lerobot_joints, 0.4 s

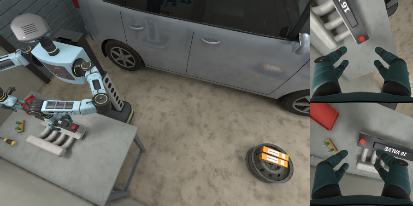R joints 94 50 -78 116 -81 102 142, 409 -164 1096, 0 0 -100, -28 96 0, 63, tips 19 -38 131, 19 41 132, -19 41 132, -19 -41 132. L joints 91 52 -75 117 -82 104 -143, 406 178 1096, 0 0 -100, -87 49 0, 63, tips 19 38 131, 19 -40 131, -19 -40 131, -19 40 131. Torso joints 743. Base. Camera 511 877 1950, -42 -21 -88, -34 94 -6
{"right_j1.pos": 93.8, "right_j2.pos": 49.9, "right_j3.pos": -78.3, "right_j4.pos": 116.5, "right_j5.pos": -81.4, "right_j6.pos": 101.9, "right_j7.pos": 141.5, "right_grip.pos": 56, "right_thumb_x.pos": 18.6, "right_thumb_y.pos": -38.3, "right_thumb_z.pos": 131.5, "right_index_x.pos": 18.6, "right_index_y.pos": 40.6, "right_index_z.pos": 131.6, "right_middle_x.pos": -18.6, "right_middle_y.pos": 40.6, "right_middle_z.pos": 131.6, "right_ring_x.pos": -18.6, "right_ring_y.pos": -40.6, "right_ring_z.pos": 131.6, "left_j1.pos": 91.0, "left_j2.pos": 52.3, "left_j3.pos": -75.1, "left_j4.pos": 117.5, "left_j5.pos": -82.1, "left_j6.pos": 103.7, "left_j7.pos": -142.8, "left_grip.pos": 56, "left_thumb_x.pos": 18.6, "left_thumb_y.pos": 38.4, "left_thumb_z.pos": 131.4, "left_index_x.pos": 18.6, "left_index_y.pos": -40.4, "left_index_z.pos": 131.5, "left_middle_x.pos": -18.6, "left_middle_y.pos": -40.4, "left_middle_z.pos": 131.5, "left_ring_x.pos": -18.6, "left_ring_y.pos": 40.5, "left_ring_z.pos": 131.5, "t1.pos": 743.4, "forward.pos": 0.0, "left.pos": 0.0, "turn_left.pos": 0.0}

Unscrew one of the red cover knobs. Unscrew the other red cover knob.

{"right_j1.pos": 90.8, "right_j2.pos": 50.5, "right_j3.pos": -80.1, "right_j4.pos": 117.8, "right_j5.pos": -84.9, "right_j6.pos": 98.9, "right_j7.pos": 141.5, "right_grip.pos": 38, "right_thumb_x.pos": 18.6, "right_thumb_y.pos": -28.7, "right_thumb_z.pos": 130.5, "right_index_x.pos": 18.6, "right_index_y.pos": 28.3, "right_index_z.pos": 130.6, "right_middle_x.pos": -18.6, "right_middle_y.pos": 28.3, "right_middle_z.pos": 130.6, "right_ring_x.pos": -18.6, "right_ring_y.pos": -29.3, "right_ring_z.pos": 130.6, "left_j1.pos": 87.9, "left_j2.pos": 53.3, "left_j3.pos": -76.9, "left_j4.pos": 118.9, "left_j5.pos": -85.6, "left_j6.pos": 100.6, "left_j7.pos": -143.2, "left_grip.pos": 39, "left_thumb_x.pos": 18.6, "left_thumb_y.pos": 28.8, "left_thumb_z.pos": 131.5, "left_index_x.pos": 18.6, "left_index_y.pos": -29.1, "left_index_z.pos": 131.5, "left_middle_x.pos": -18.6, "left_middle_y.pos": -29.1, "left_middle_z.pos": 131.5, "left_ring_x.pos": -18.6, "left_ring_y.pos": 29.2, "left_ring_z.pos": 131.5, "t1.pos": 743.4, "forward.pos": 0.0, "left.pos": 0.0, "turn_left.pos": 0.0}
